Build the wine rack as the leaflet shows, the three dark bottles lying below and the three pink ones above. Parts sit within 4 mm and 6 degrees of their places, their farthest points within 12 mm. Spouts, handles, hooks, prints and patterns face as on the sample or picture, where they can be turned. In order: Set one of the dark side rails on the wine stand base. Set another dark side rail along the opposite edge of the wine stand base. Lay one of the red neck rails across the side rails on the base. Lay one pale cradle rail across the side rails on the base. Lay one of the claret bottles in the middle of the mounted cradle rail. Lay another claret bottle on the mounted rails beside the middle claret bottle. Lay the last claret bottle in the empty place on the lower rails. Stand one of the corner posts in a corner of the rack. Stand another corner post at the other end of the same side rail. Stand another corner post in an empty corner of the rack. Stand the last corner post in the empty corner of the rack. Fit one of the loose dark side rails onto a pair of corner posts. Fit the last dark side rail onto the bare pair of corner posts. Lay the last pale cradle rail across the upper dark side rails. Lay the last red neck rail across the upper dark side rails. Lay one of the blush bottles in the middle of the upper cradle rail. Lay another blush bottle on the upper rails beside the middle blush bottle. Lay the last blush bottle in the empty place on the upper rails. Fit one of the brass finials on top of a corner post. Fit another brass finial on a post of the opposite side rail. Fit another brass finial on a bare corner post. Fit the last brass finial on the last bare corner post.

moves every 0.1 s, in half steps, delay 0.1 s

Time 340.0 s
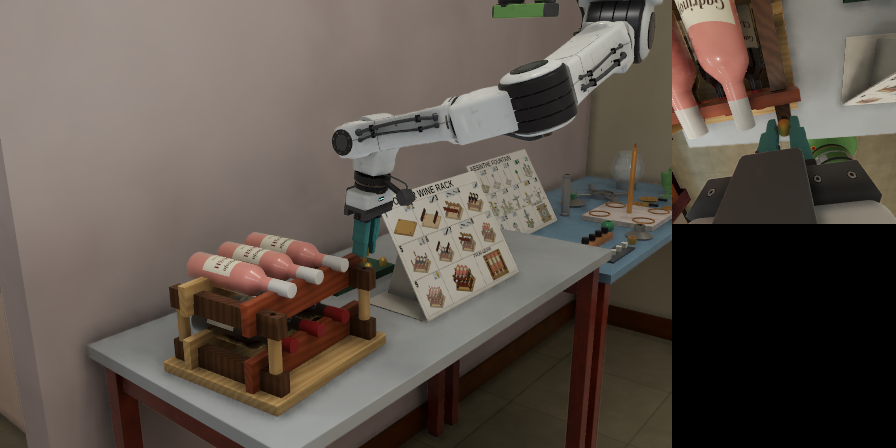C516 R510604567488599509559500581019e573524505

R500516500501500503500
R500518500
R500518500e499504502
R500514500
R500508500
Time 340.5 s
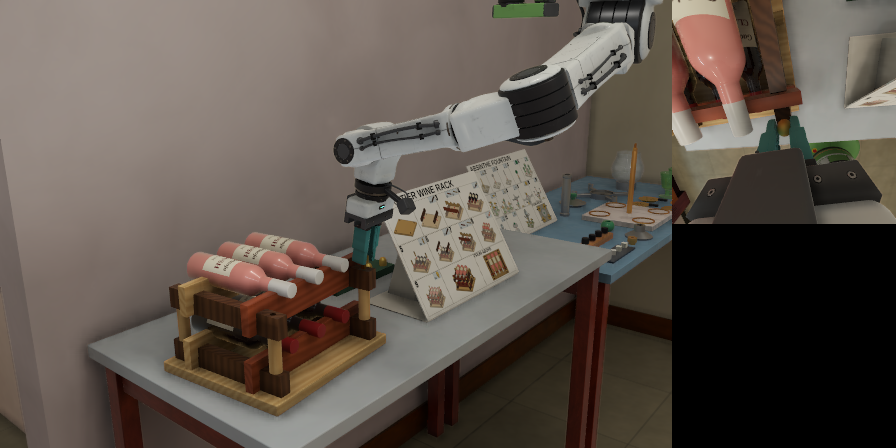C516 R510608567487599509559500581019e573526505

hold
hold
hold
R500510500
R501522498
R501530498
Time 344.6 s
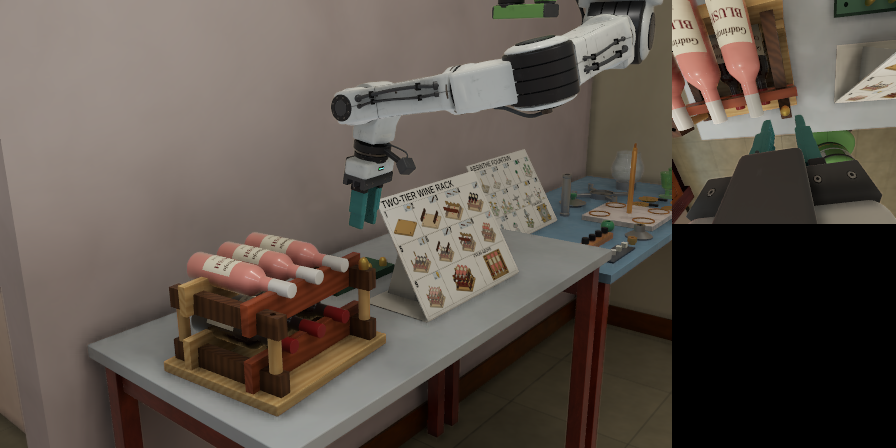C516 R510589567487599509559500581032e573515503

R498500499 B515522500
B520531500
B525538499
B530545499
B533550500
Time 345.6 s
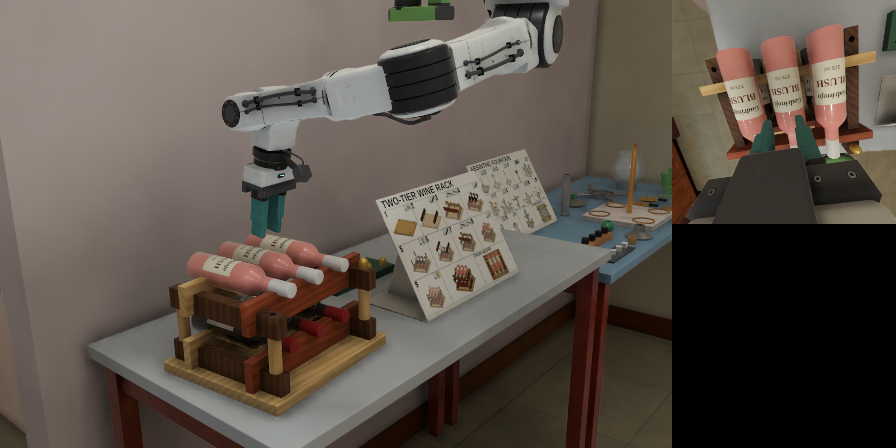C516 R458589554487599509559500581032e518515488

B530546499
B527540499
B522532500
B516524500
B510515500
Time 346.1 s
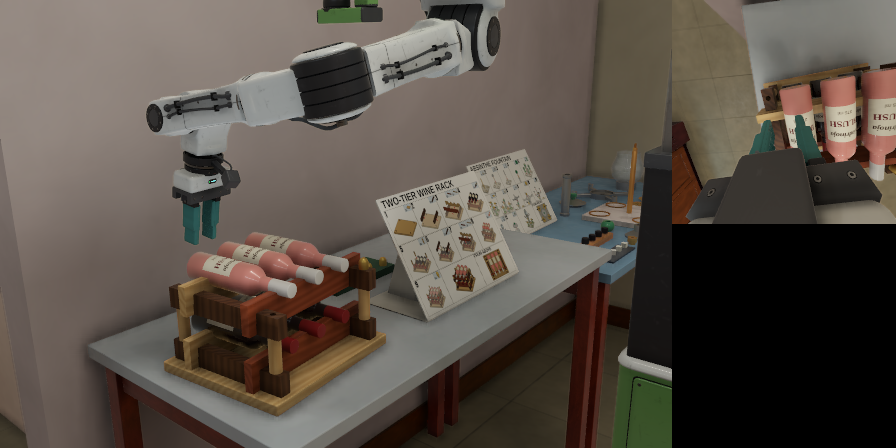C516 R432589547487599509559500581032e495515482

B504507500
hold
hold
hold
hold
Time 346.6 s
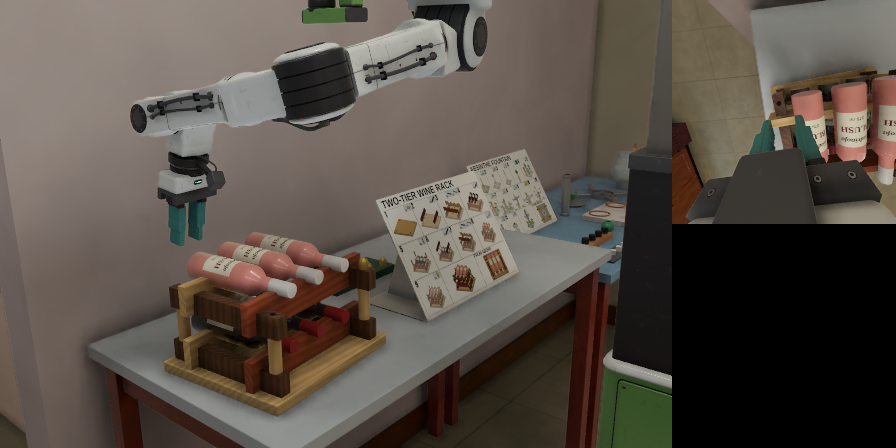C516 R430589546487599509559500581032e493515482

hold
R507500509500502500505
R514500520
R527502537499506497500
R539502552499510497500
R551502570499512497500e473498522
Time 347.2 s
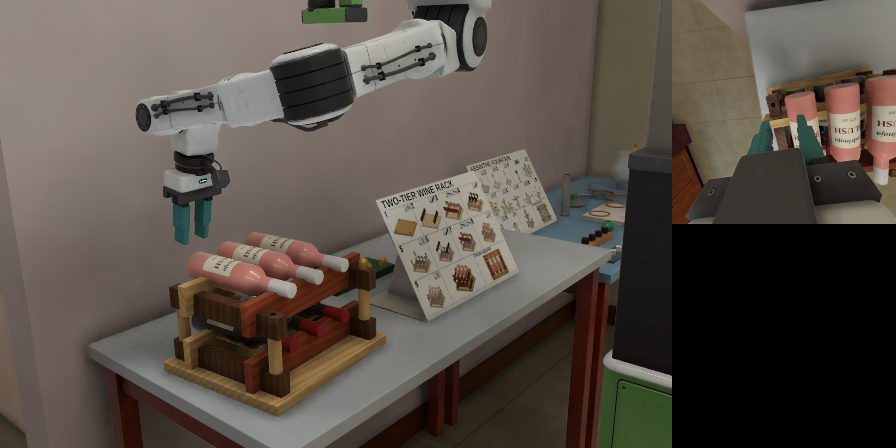C516 R433589552488599509562500579037e491516483

R560502581499514497500
R564504589497514497500
R565504590497514497500
R567504590497516497500e449504552
R567504590497516497500
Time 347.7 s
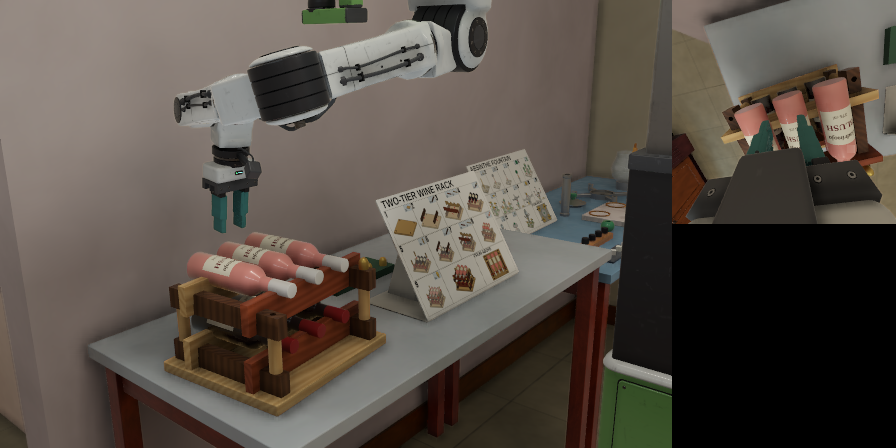C516 R447590571491599509570500571037e483517491

R565502590497516497500
R567504592499514497500
R565508590499514497500e450514580
R565514590497516497500
R564520587497516497500
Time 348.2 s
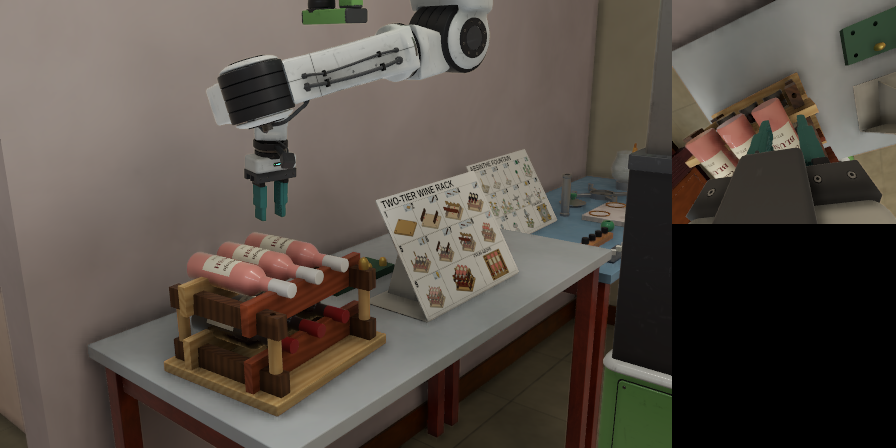C516 R464591595494600507579500561037e469520509

R563530584497514497500
R560540581499514497500
R557550578499514497500
R554556575498512499500e490542598
R553562572496512499500e496540599
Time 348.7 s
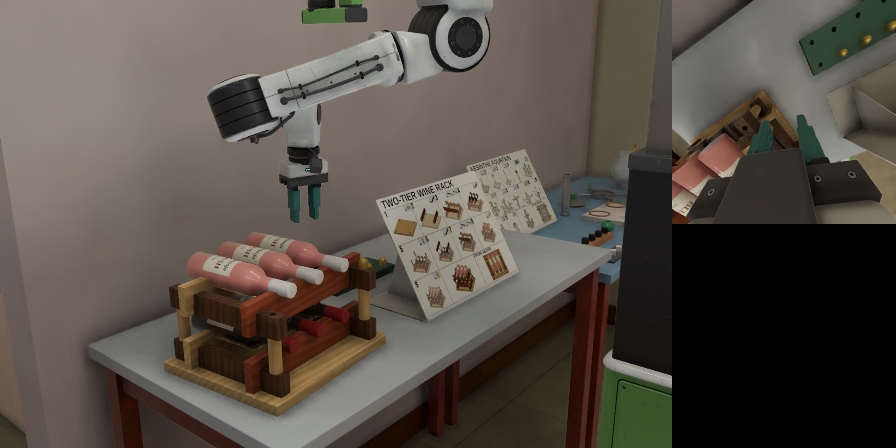C516 R482602618498600505587499549037e460532540

R553566572498512499500e504544595
R551570570499512497500e513548588
R550572567499512497500e519546588
R549570569498512499500
R548572566498510499500
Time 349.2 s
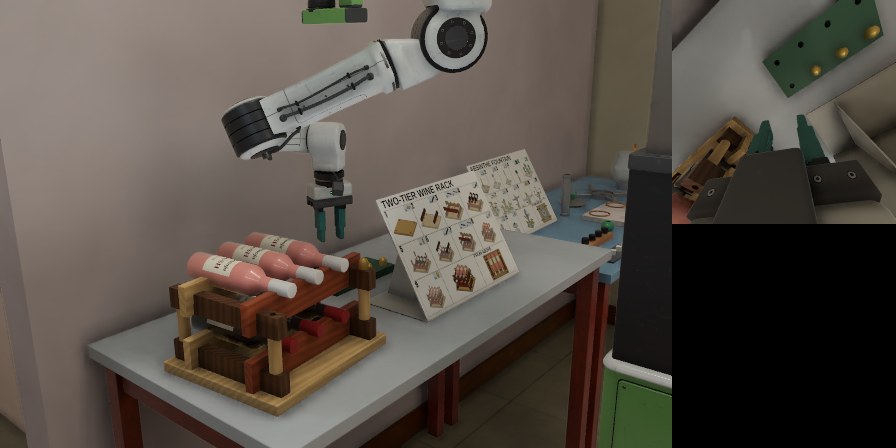C516 R495620637500600502592499539037e464543564

R546572561498510499500
R537564552500508500500
R529552543500508500500
R521536529
R515524518500502500500
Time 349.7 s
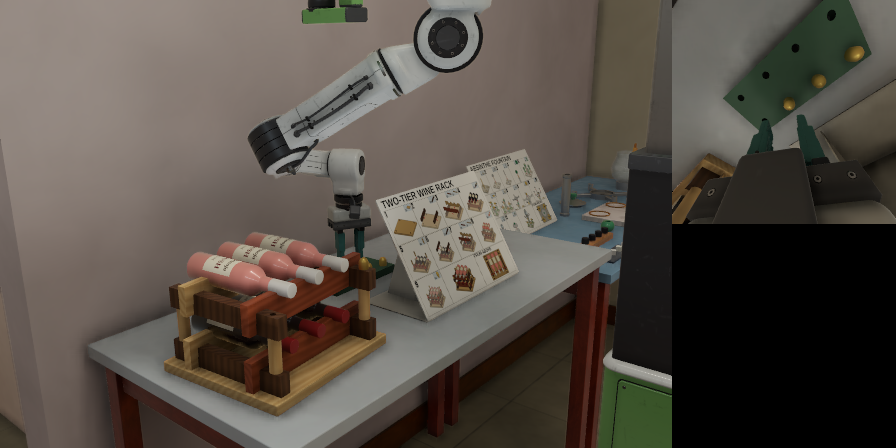C516 R504636650500600501595499532037e471552578

hold
R501502503
hold
R500500500
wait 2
R498502499
R497506501
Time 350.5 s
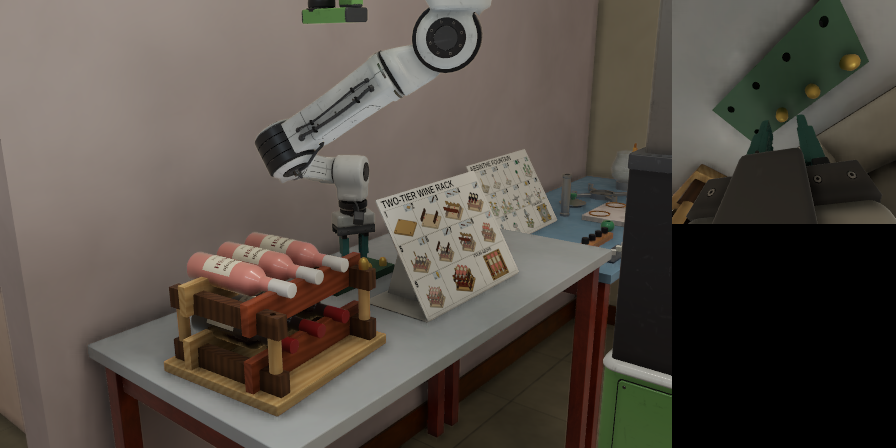C516 R506639652500600501595499532037e473554580

R497514503500502500500
R497522503
R497530501e507508505
R500532500e509508505
R502524501
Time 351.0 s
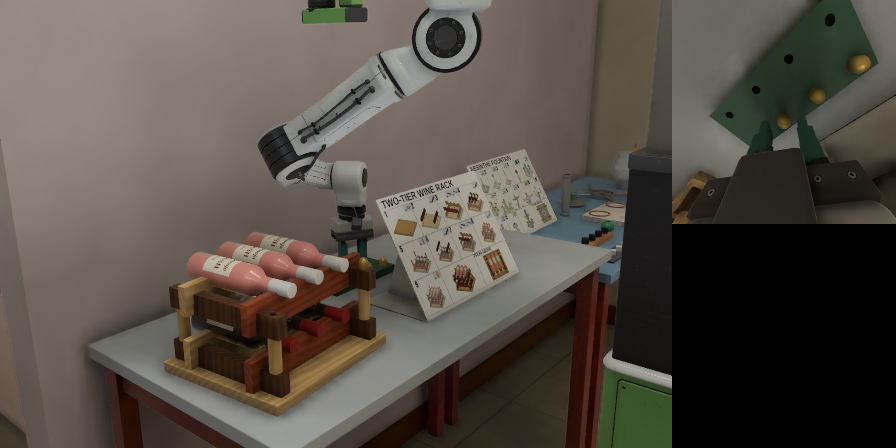C516 R505644653500600501595499531037e475556582

R500514500
R498506499
hold
hold
hold
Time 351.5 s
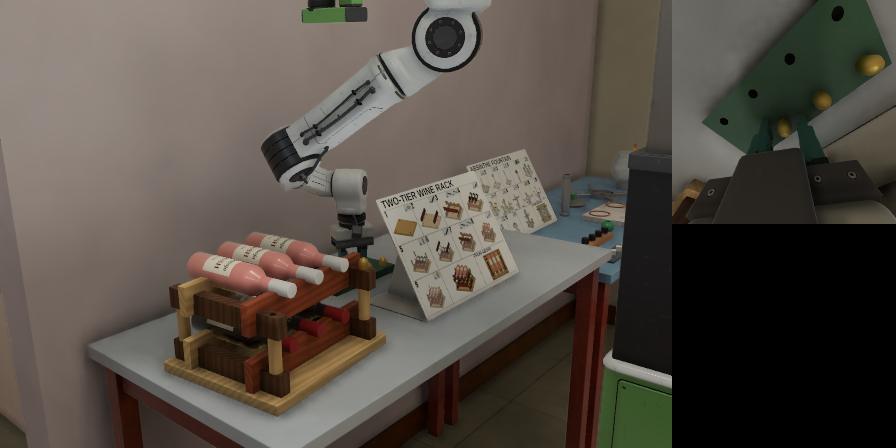C516 R505647653500600501595499531037e476556582

R500500500500500500463
hold
hold
hold
hold
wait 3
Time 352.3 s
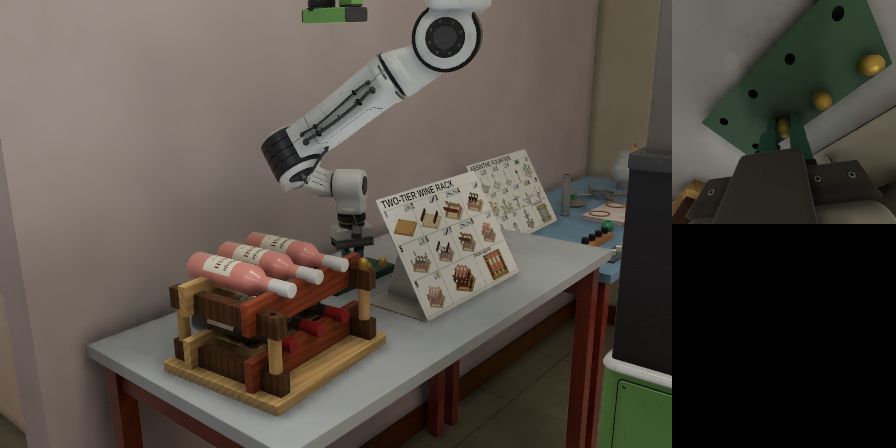C516 R505647653500600501595499531019e476556582

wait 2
R500486500
R501472498
R499452497
R500432494
R498410489500498500500e467458486
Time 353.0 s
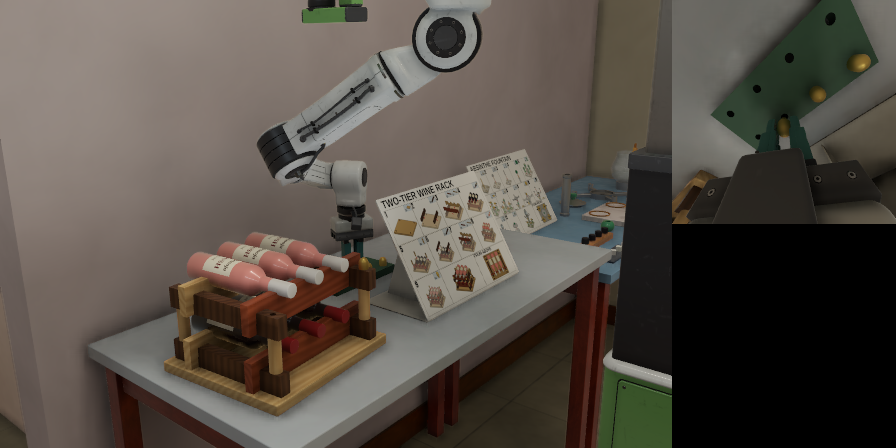C516 R505638652500600501595499531019e473553580

R496396482498496499500e464450483
R493392472498496499500e465448474
R492396463498496499500e466452464
R489408449500494500500e468456452
R485418437500492500500e471460439
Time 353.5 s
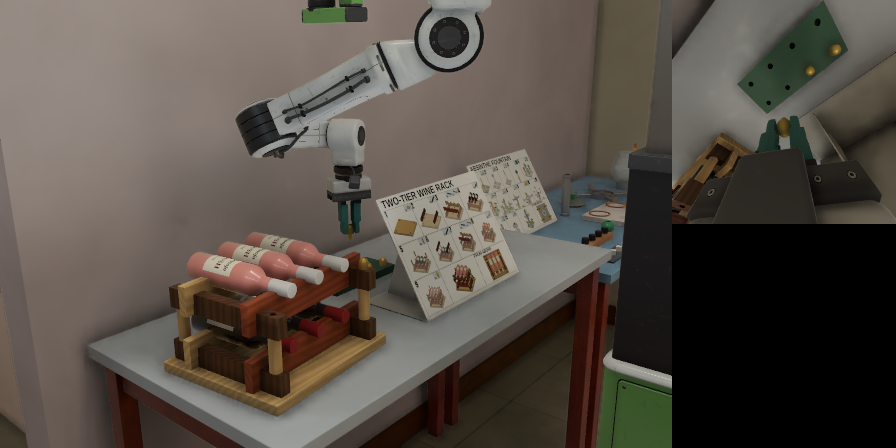C516 R503612644500600501594500535019e464540572

R482430421498490499500e475464421
R478442409498488499500e481468406
R476452402500486500500e487468395
R475458398498486499500
R475462393498486499500
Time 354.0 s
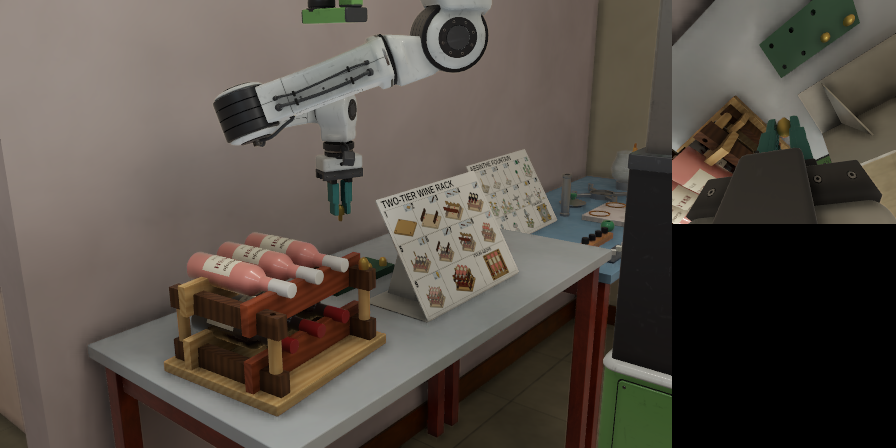C516 R498597620500600501589499545019e459532547

R473464392498486499500
R475464393500486500500
R475464393500486500500e536456372
R473468392498486499500
R473472392498488499500
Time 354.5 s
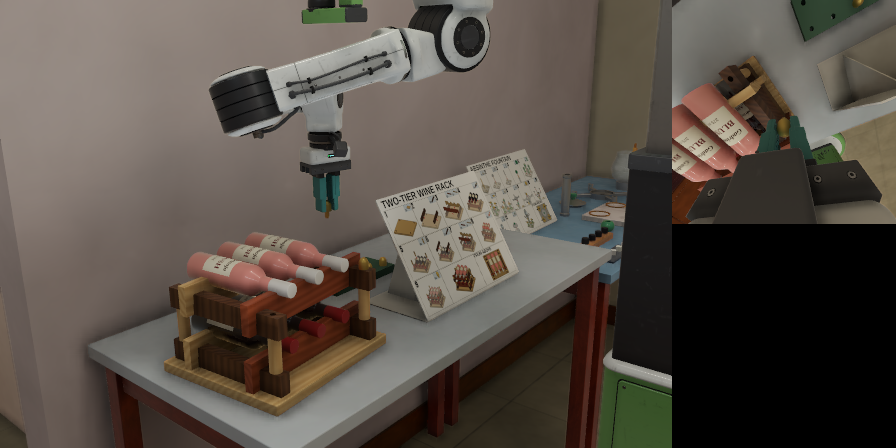C516 R491588592500600501583499556019e467522513

R473478392498488499500
R474482391500486500500
R472488388500484500500
R472496388500484500500e609460399
R472502388497486501500e608460414
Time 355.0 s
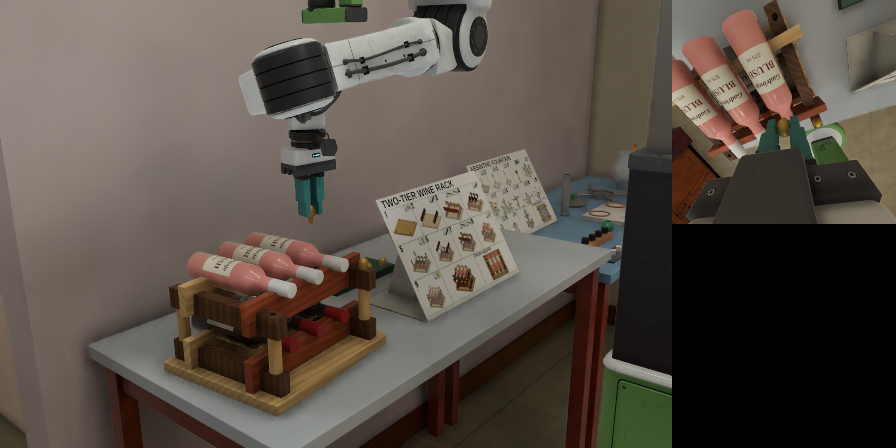C516 R484584566500600501576499565019e486514487

R472504388497486501500e609466427
R472506388498486499500e610476438
R472512390500486500500e602478452
R474518391500486500500
R474526395499486502500
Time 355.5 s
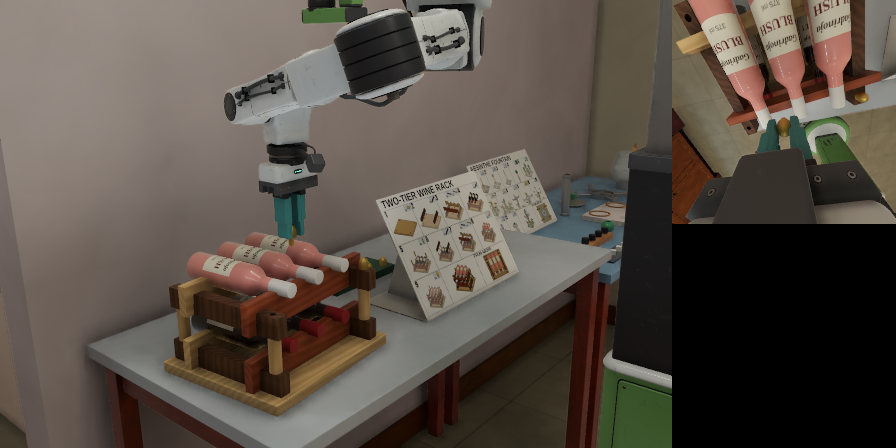C516 R477587534501600500566499575019e519505467

R477540405499488502500
R479552416498490499500
R485558435498492499500
R487556453499494502500
R493544472499496502500
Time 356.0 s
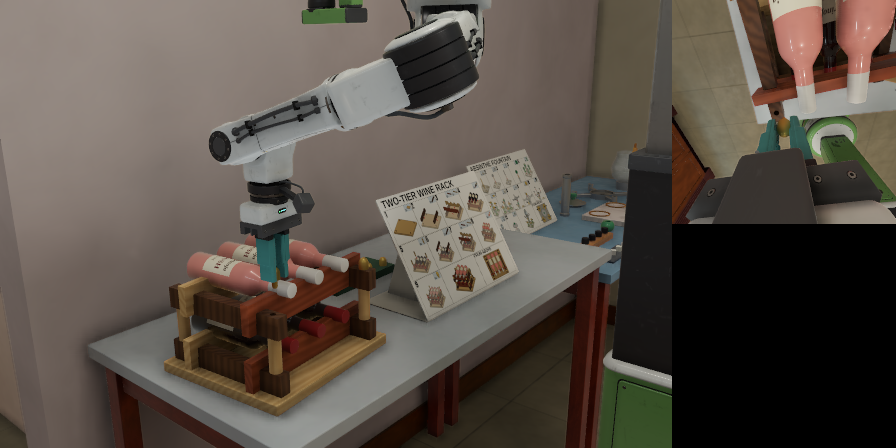C516 R472600515500600500560500580019e530512465

R497530486
R499516496
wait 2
R500498500
hold
R498498499
R498496499500498500500
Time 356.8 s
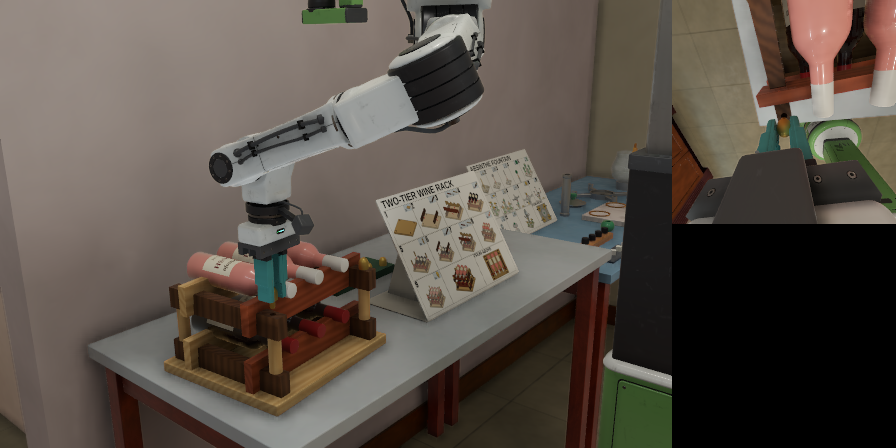C516 R471604513500600500559500581019e531514465

hold
hold
hold
R500504500
R499506502502500501500
R499510502
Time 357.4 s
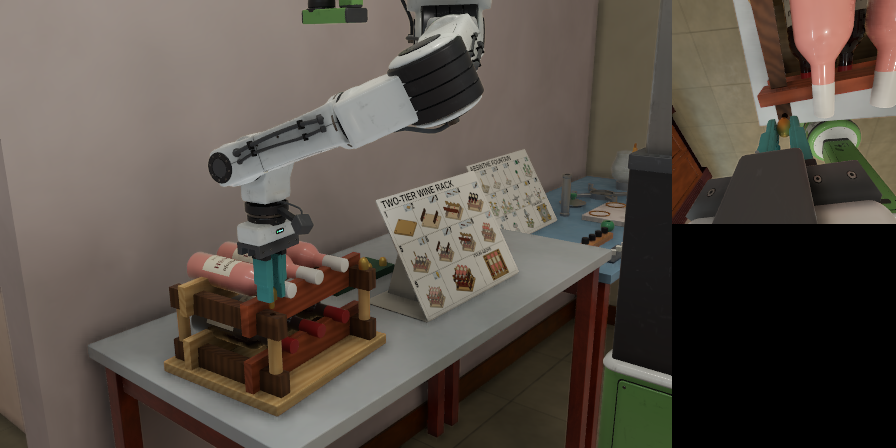C516 R471604513500600500559500581019e531515465

R502514501
R502516501
R499516502
R499512502
R499510502
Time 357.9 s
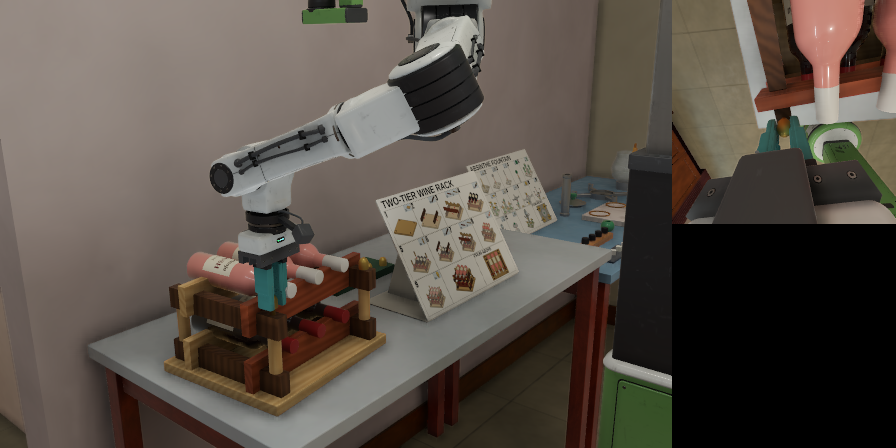C516 R471608513500600500558500581019e531517465

hold
hold
hold
R500512500e497502501
R500522500
R500530500
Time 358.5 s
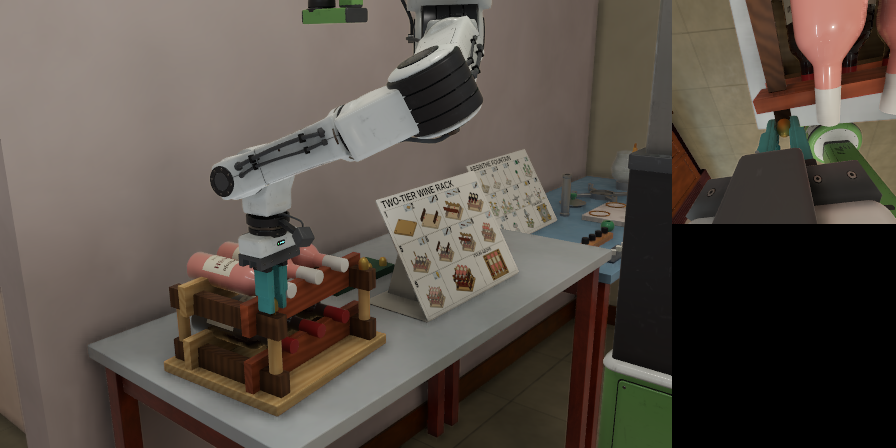C516 R471610513500600500559500581019e530518466

R501530498
R503526499
R503524499
R500512500
R500500500
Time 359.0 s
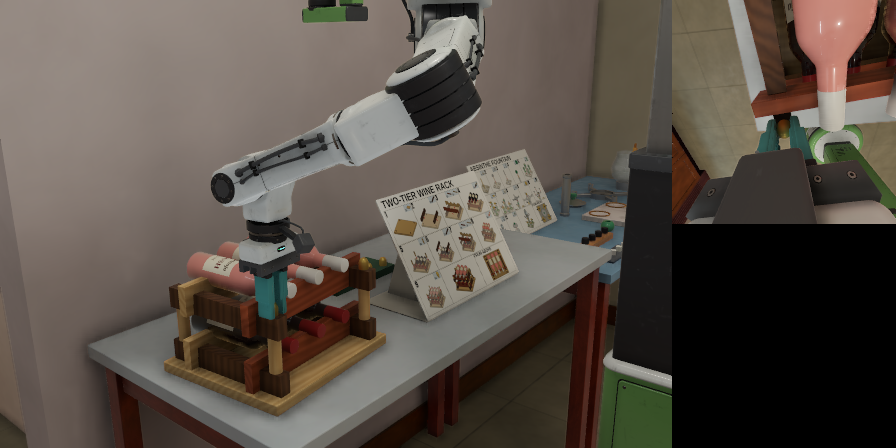C516 R471611513500600500559500581019e530519466

R500498500
hold
hold
R499500502502500501513
hold
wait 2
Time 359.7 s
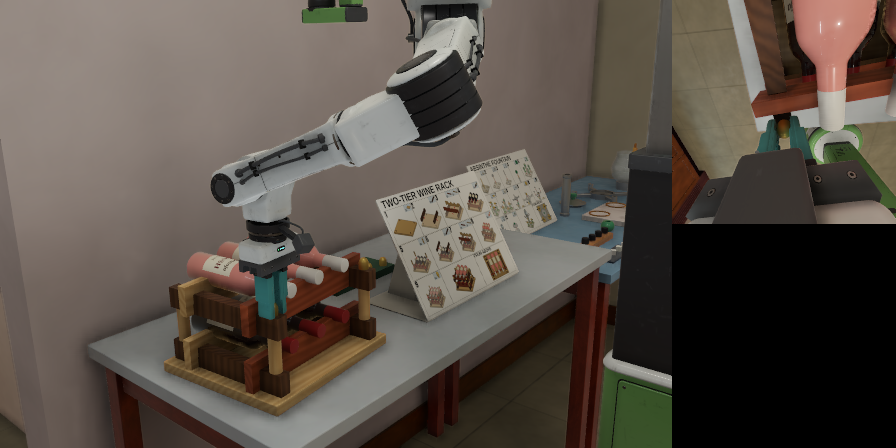C516 R471611513500600501559499581024e530519466

hold
hold
hold
R500500500
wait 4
R502502501
hold
hold
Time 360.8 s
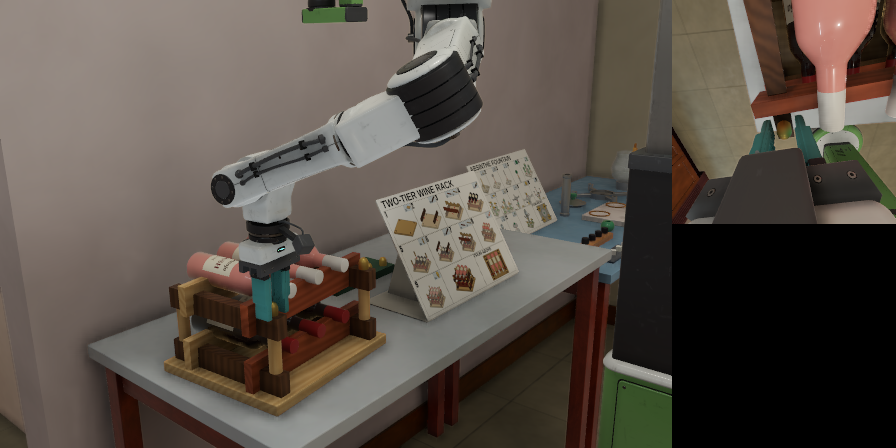C516 R471612513500600501559499581032e531519466

hold
R500488500500500500505
R500476500
R501460504
R502446513
R504434531
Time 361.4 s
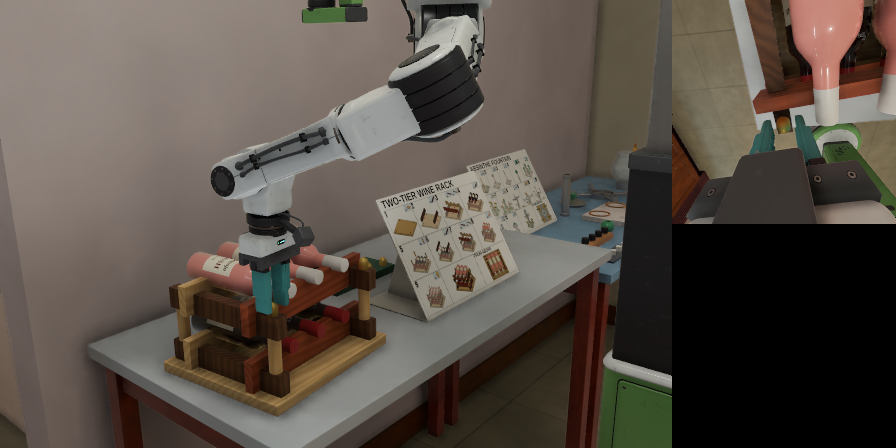C516 R471606514499600501558499581035e531515465

R506432549e474458501
R508442571500502500500e460470505
R511454587e441486515
R515468599500506500500
R518478604500512500500
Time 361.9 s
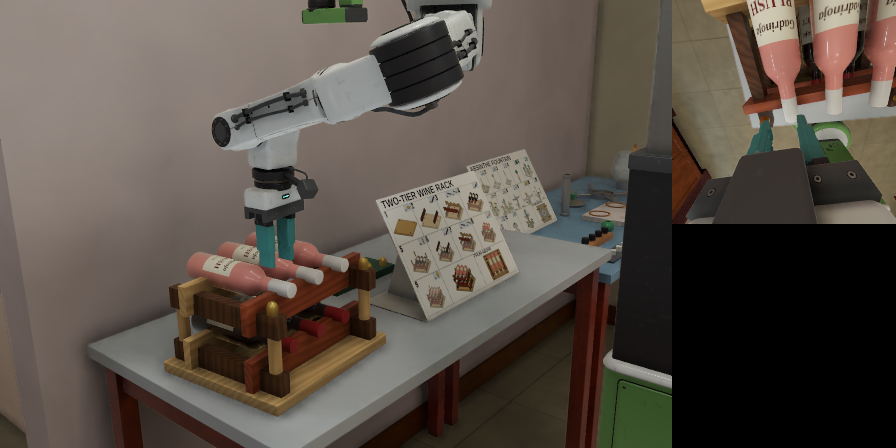C516 R473591530499600501559500580037e519509467

R518488609500518500500
R518494609501520498500
R521498607500524500500
R523500608500526500500
R524500609500528500500e395524585
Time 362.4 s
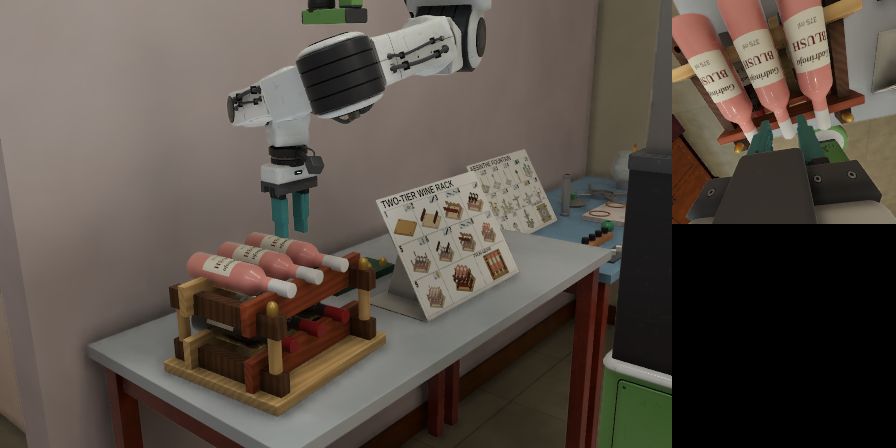C516 R478589558499600501573500569037e494515481

R525500607501528498500e399522595
R527502608500528500500e406526602
R530504606500526500500e414528607
R531508607502526501500e424524617
R532512605501526498500e435528621
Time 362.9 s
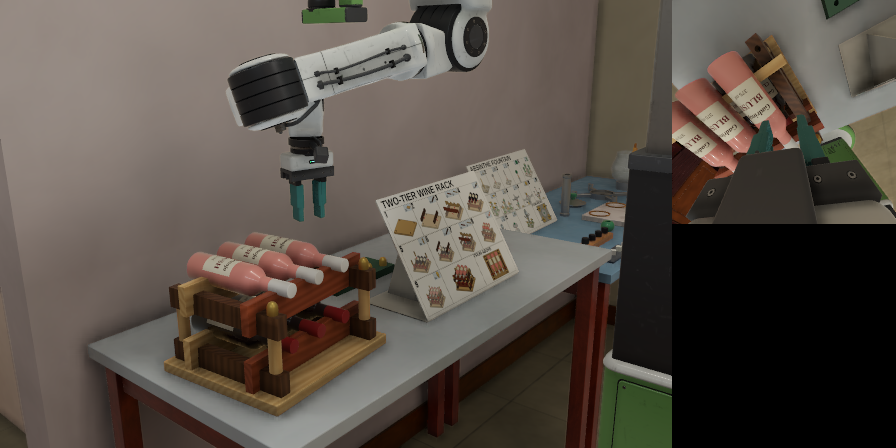C516 R484589584500600500586500551037e473520502

R533518603501528498500e449532624
R533522603500528500500e458530623
R533524601502526501500e470528623
R536528600502526501500e480528620
R536532596502526501500e491528618
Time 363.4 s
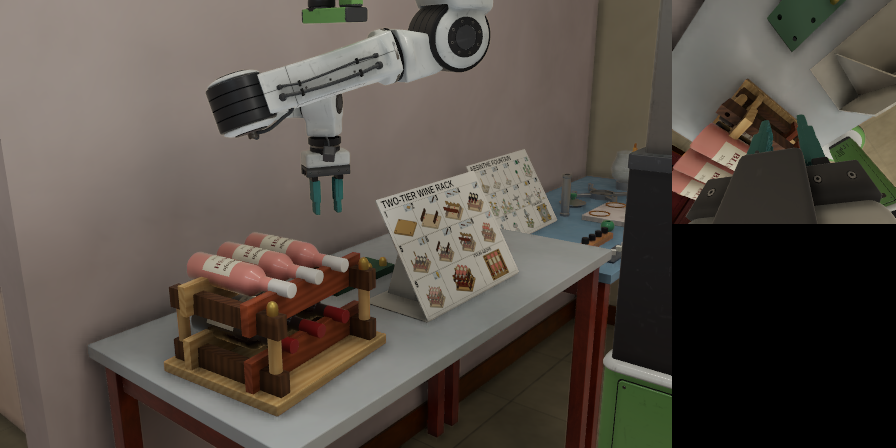C516 R494595613501600501596499526037e459529541

R537540592500524500500e500530613
R534550587500522500500e508532603
R534558582500522500500e517536595
R533566578502520501500e522536587
R533574574502520501500
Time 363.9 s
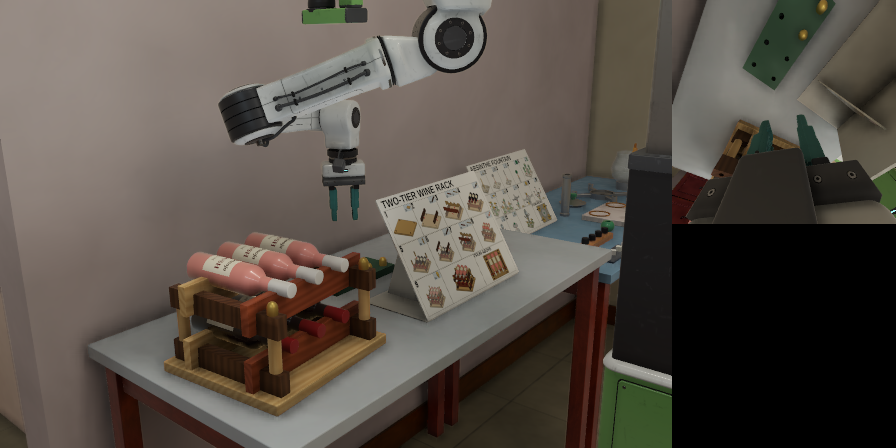C516 R503608637501600500600499505037e462537568

R534578572502520501500
R532576571500520500500
R532574569501518498500
R532574565503516499500
R527566554502514501500e541526557
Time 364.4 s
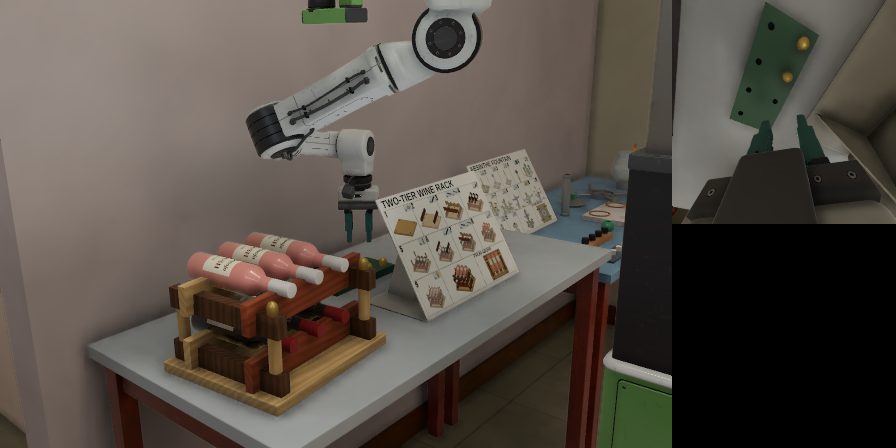C516 R511628655501600499599498488037e472548588

R520554544502512501500e534518548
R513538530502508501500
R509526516
R504512508502502501500
hold
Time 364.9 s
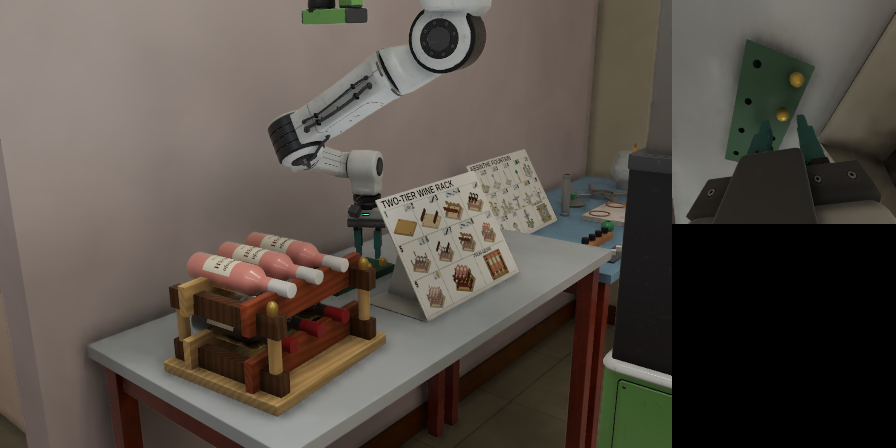C516 R516639663501600500598499481037e478551595

hold
hold
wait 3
R499508497498500499500
R497518497
R497530497
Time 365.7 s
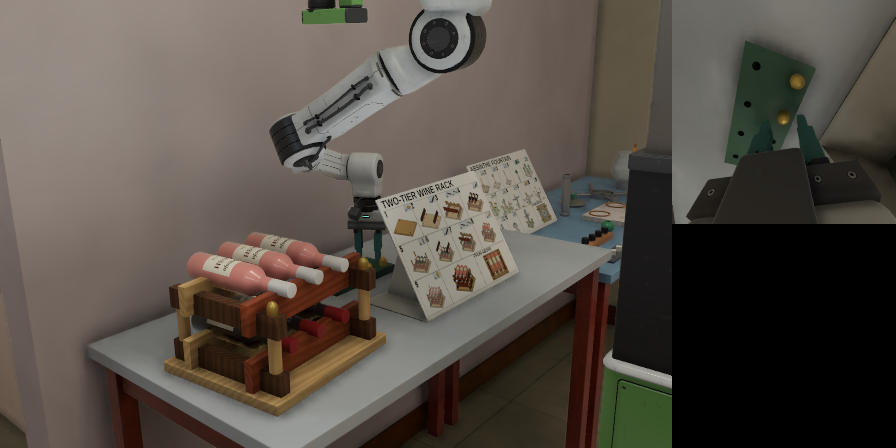C516 R515641664501600500598499480037e479552595

R499534497
R500528500
R499518502
R500508500
hold
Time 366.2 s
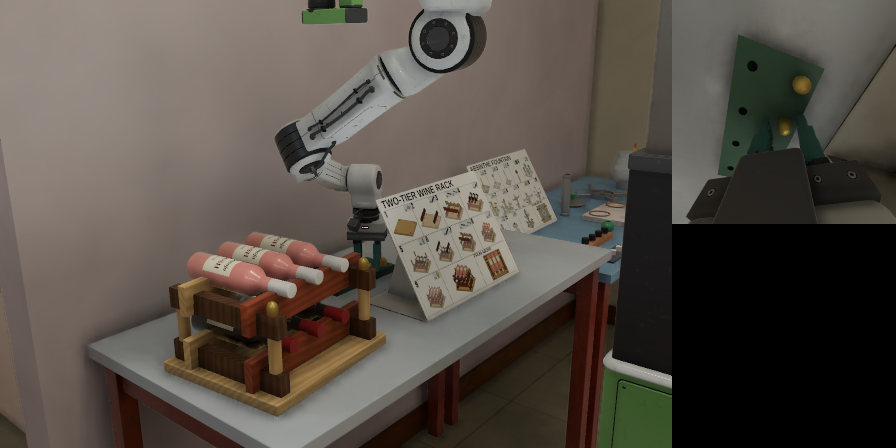C516 R515647663501600500598499480037e481555595

hold
hold
R500500500500500500463
hold
hold
R500498500
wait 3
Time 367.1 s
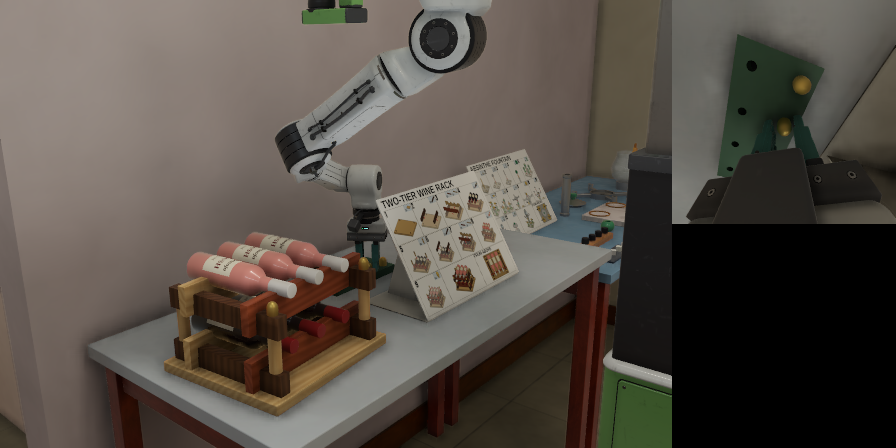C516 R515647663501600500598499480020e481555595

hold
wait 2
R500488500
R501476498
R497458497
R495442492e475468493
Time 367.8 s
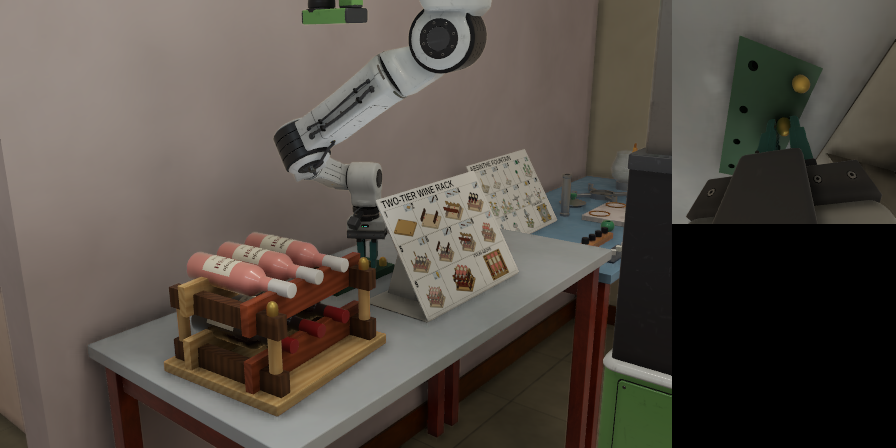C516 R515645663501600500598499480019e480554595

R485428482500502500500e464458483
R476422468500504500500
R463426450498506499500
R454432439498506499500
R449438430500506500500e453456425
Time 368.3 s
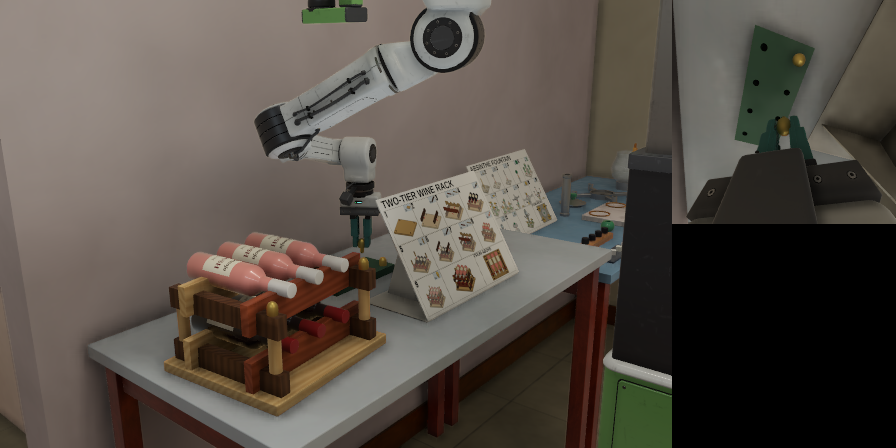C516 R509626655501600500597499477019e468543584

R444440426499508502500e456452420
R442442424498508499500e462452416
R444444425498508499500e468452412
R444444426500508500500e474452412
R442442426500508500500e480450408
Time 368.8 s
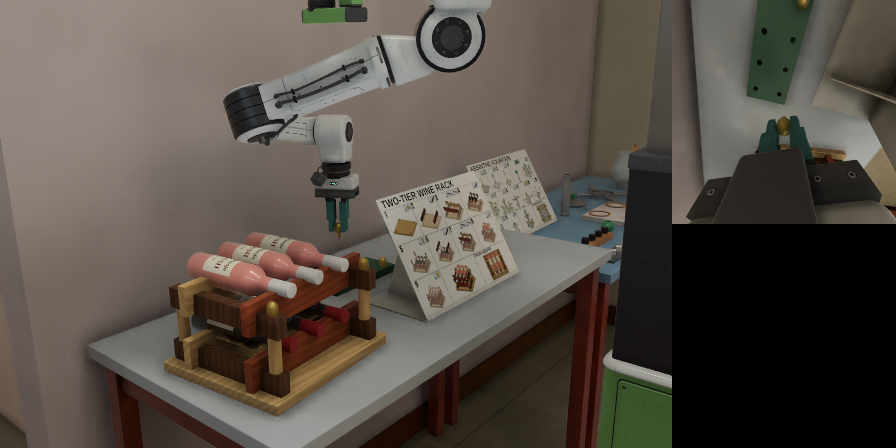C516 R496612638501600500596499471019e460533566

R442442424500508500500e487446408
R442442424500508500500
R444442426498508499500
R444444426498508499500
R442444424499508502500e519478401
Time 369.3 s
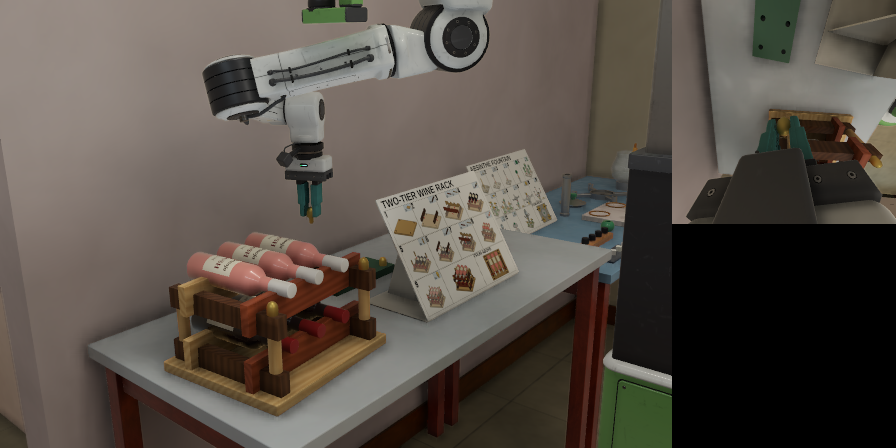C516 R481597618501600500593499464019e457520541

R441446423499506502500e527492401
R441454421500508500500e537510405
R439462421500508500500e539504410
R436474417500508500500e544518418
R435482415499508502500e544508425
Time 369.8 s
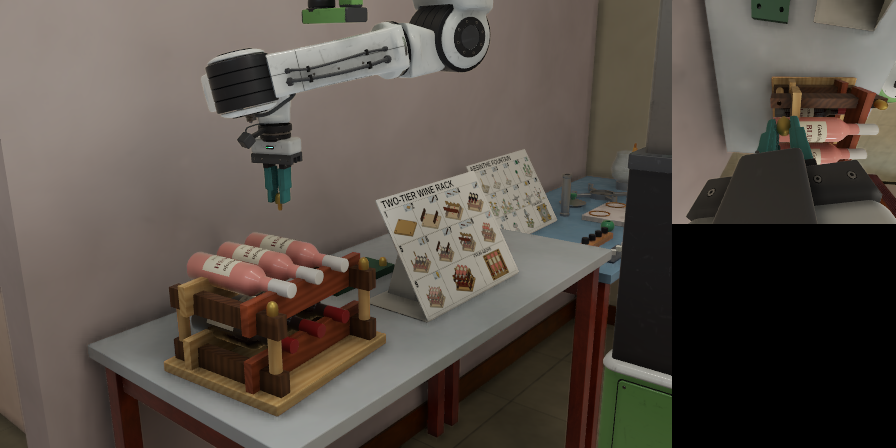C516 R465584598501600500591499458019e465517516

R436492413499508502500
R434496412499510502500
R433498414500510500500
R433500414500508500500
R434502412500508500500e531486462
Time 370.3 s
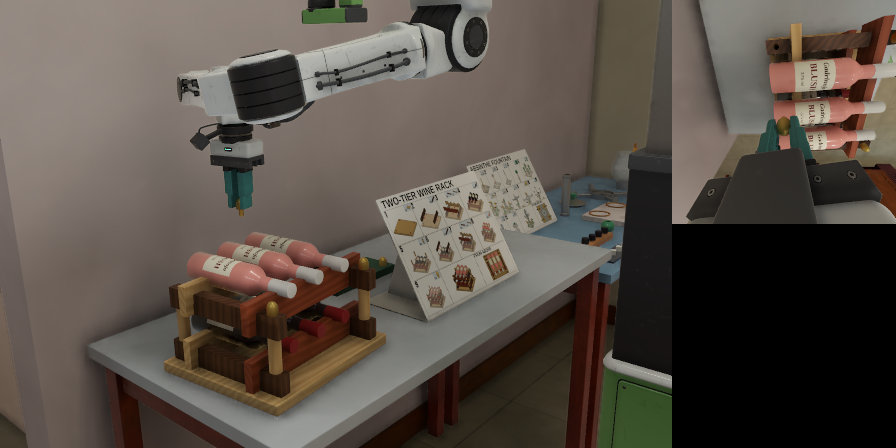C516 R446582573500600500586500450019e478517496

R434506412499510502500
R438516418499510502500
R446532427500508500500
R453552441500506500500
R462566452499504502500
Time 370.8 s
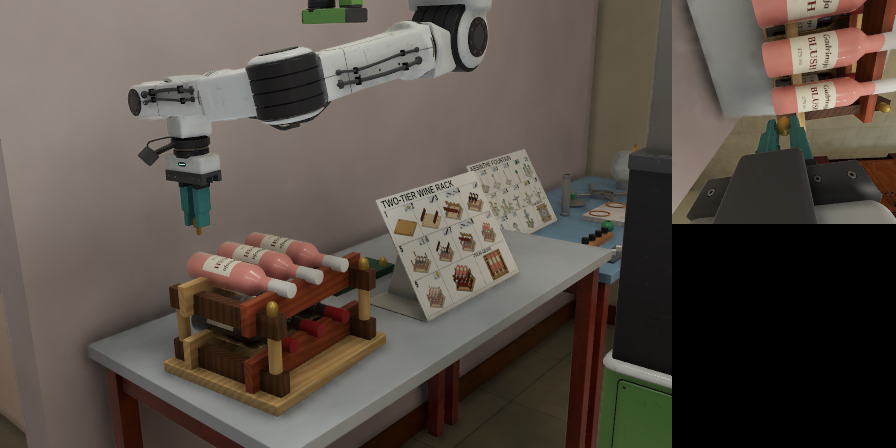C516 R431587552501600500582500443019e484519490

R476570468e505530504
R486564480499502502500
R493548491
R497532497
R500514500
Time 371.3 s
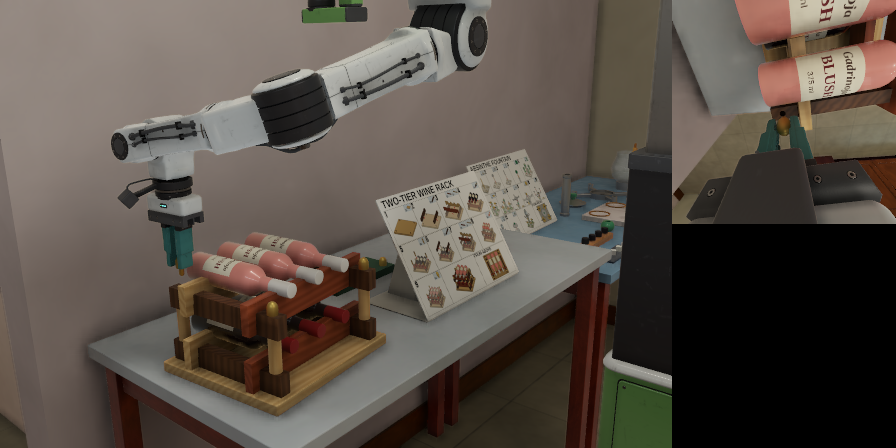C516 R426602546500600500581500442019e485525491

hold
hold
hold
R500502500501500498500
R498506499
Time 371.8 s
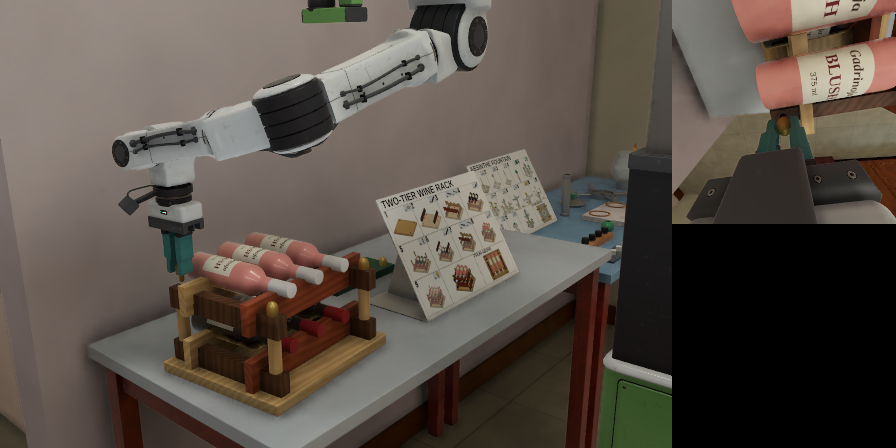C516 R426604546500600500581500442019e485526491

R498510499501500498500
R500514500
R500516500
R500516500
R500514500
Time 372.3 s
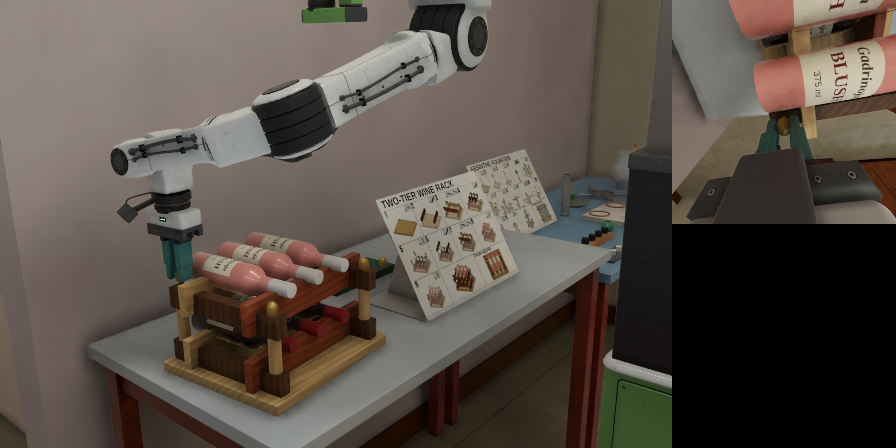C516 R425607546501600500581500442019e485528492

R502512501
hold
hold
hold
R501510498
R501522498
